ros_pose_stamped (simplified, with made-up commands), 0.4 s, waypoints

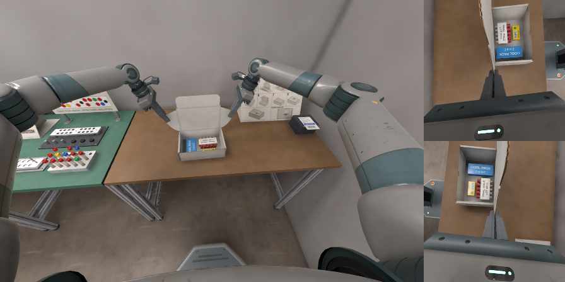R 753 -150 173, 2 38 -93, 100 -4 0, 2. L 736 189 173, 5 -38 -93, -99 -13 0, 2. Base. Head -4 47. Camera 138 -5 645, 67 -5 -74, -7 -100 0
right_pose: {position: {x: 0.7534, y: -0.1503, z: 0.1726}, orientation: {x: -0.707, y: -0.680, z: -0.139, w: 0.133}}
right_gripper: {position: 0.0020}
left_pose: {position: {x: 0.7360, y: 0.1890, z: 0.1726}, orientation: {x: 0.739, y: -0.646, z: 0.146, w: 0.127}}
left_gripper: {position: 0.0020}
base: {forward: 0.0000, left: 0.0000, turn_left: 0.000}
head: {pan: -0.070, tilt: 0.828}

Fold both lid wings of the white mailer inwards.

right_pose: {position: {x: 0.7212, y: -0.1408, z: 0.1715}, orientation: {x: -0.862, y: -0.464, z: -0.184, w: 0.083}}
right_gripper: {position: 0.0000}
left_pose: {position: {x: 0.7053, y: 0.1758, z: 0.1715}, orientation: {x: 0.884, y: -0.423, z: 0.186, w: 0.074}}
left_gripper: {position: 0.0004}
base: {forward: 0.0001, left: 0.0000, turn_left: 0.000}
